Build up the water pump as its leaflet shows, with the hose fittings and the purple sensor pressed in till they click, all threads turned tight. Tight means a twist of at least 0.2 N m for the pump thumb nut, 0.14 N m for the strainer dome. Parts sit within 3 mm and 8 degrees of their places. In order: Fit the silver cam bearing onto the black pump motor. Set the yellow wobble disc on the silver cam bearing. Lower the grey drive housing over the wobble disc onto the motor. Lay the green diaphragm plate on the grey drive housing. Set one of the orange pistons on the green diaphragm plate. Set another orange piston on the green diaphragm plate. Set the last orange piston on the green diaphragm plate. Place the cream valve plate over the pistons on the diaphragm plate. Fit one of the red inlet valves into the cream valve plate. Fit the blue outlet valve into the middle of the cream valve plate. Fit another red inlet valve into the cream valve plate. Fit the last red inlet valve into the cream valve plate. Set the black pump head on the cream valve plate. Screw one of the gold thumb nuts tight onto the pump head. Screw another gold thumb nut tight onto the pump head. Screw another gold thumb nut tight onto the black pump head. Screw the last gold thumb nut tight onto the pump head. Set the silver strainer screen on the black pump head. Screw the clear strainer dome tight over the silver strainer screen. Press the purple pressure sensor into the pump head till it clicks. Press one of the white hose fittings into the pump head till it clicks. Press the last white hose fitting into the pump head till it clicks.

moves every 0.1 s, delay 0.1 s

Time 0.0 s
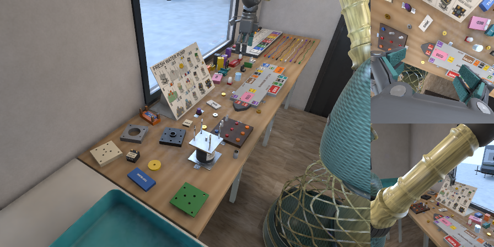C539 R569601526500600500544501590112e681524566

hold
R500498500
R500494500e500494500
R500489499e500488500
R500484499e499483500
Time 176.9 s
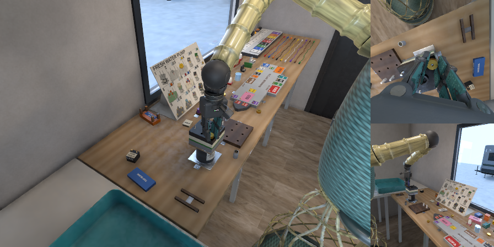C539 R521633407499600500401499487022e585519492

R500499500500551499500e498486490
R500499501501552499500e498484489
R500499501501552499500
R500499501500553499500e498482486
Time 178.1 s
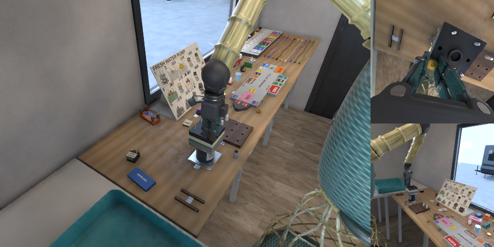C539 R521633407500600499564501576022e582494470

R501499501501552499500
R501499501501552499500e497476465
R501499501501553499500e497477463
R501499501501549499500e497479462
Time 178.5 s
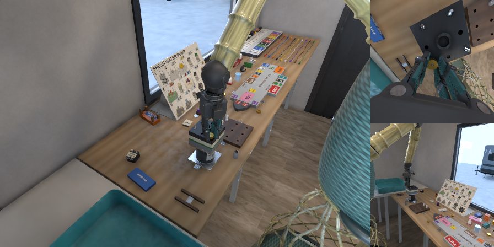C539 R521633407499600499600501507022e581484456

R501499501501530499500
hold
R500499501501502499500
hold
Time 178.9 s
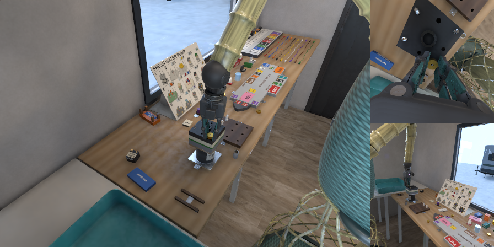C539 R521633407499600499595500470022e581480449

hold
R500500500500500500500
hold
hold
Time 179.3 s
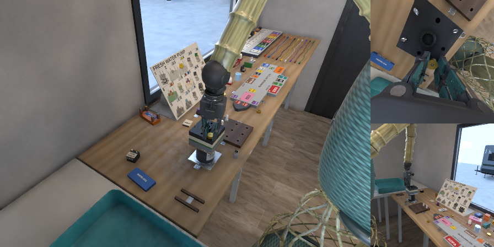C539 R521633407499600499595500469022e581480448

hold
R500500500500499500510
R500500500500499500509
R500499501501499499500
hold
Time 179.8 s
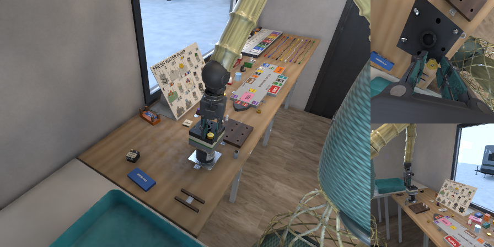C539 R521633407499600499595501470031e581480448

R500500500500498500500
R501500499500482500500
R501500499500461500500e503516531
R500500500499450500500
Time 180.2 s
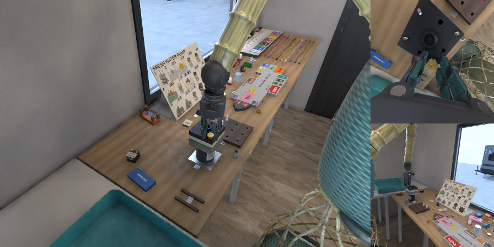C539 R521633407500600500598500481031e581481450

R500500501499447500500e504525539
R500500500500447500500e503525536
R500500499500447500500
R499500499500447500500e503524529
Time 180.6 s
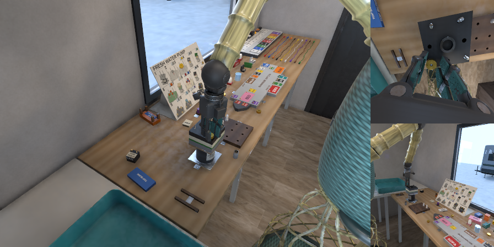C539 R521633408500600500576500565031e583494470

R500500500500447500500
R500500500500447500500e503523524
R500499499499447500500
R500500499499447500500e502521519
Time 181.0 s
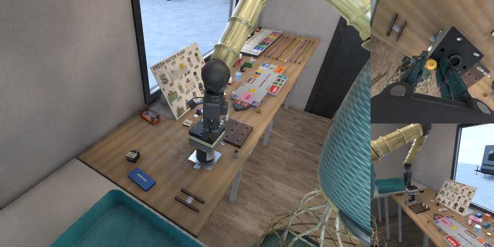C539 R521633408500600500505500600031e584505481

R500500499500447500500e501521517
R500500500500448500500
R500500500500449500500e502518513
R500500499500450501500
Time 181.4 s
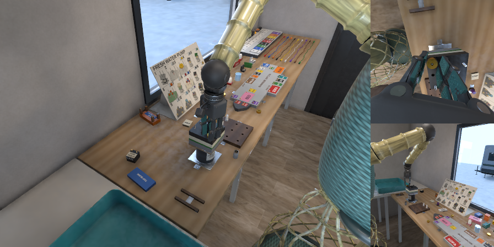C539 R521633408500600500431500573031e584513488

R500500499500450500500e501517511
R500500500500449500500
R500500500500449500500e502516511
R500500500500461500500
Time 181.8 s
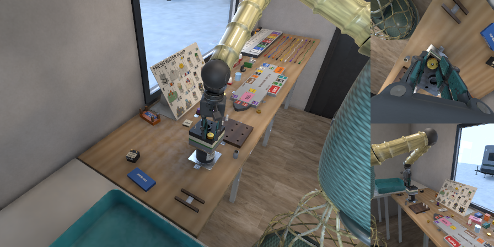C539 R521633408500600500400500504031e585520492

R500500499500482500500
hold
hold
R500500500
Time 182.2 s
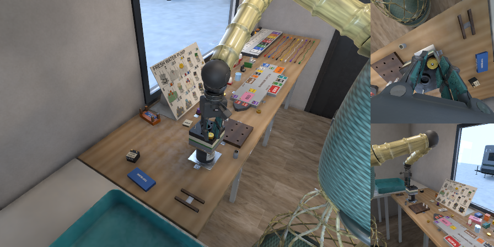C539 R521633408500600500402500478031e585521493

R500500501500500500481
R500500500
hold
hold
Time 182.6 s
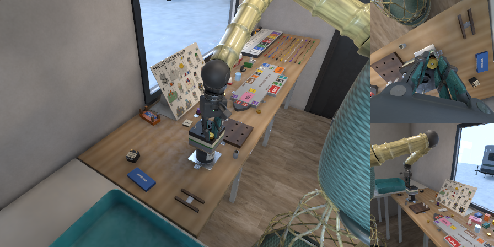C539 R521633408500600500402500478022e585521493

R500500499500509500500
R500500499500524500500e500495498
R500500499500534500500
R500500500500537500500e500490494
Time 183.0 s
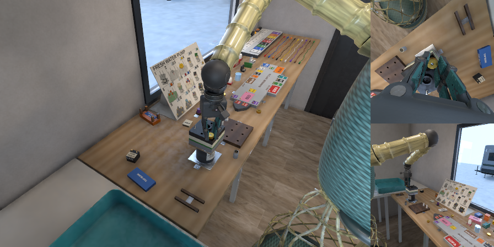C539 R521633408500600500400500495022e585520492

R500500500500538500500
R500500500500538500500e499488493
R500500500500537500500
R500500500500537500500e499488492
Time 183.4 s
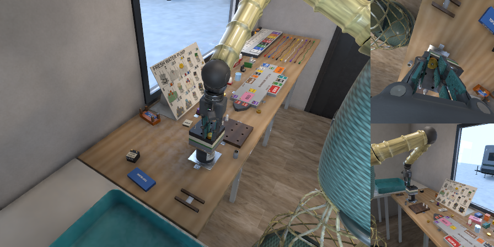C539 R521633408500600500414500550022e585515489

R500500500500538500500
R500500500500538500500e499488490
R499500500500537500500
R499500500500537499500e498487489
